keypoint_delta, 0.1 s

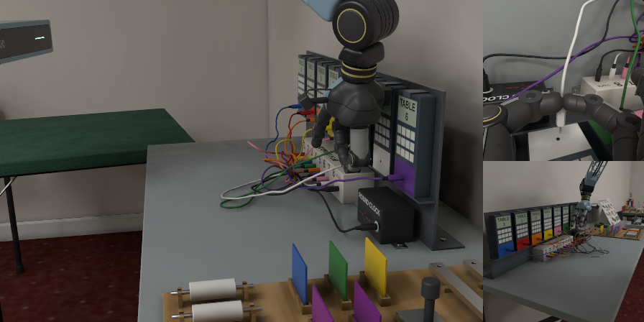R 188 295 1030, -4 95 30, -15 -31 94, 0, tips 0 -13 159, 30 92 177, 0 8 161, -30 92 177. Base. Camera 411, -1 27 96, 100 3 0

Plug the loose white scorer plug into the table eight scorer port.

R511501501t500510493i500501500m500483489r500501499 B500500500
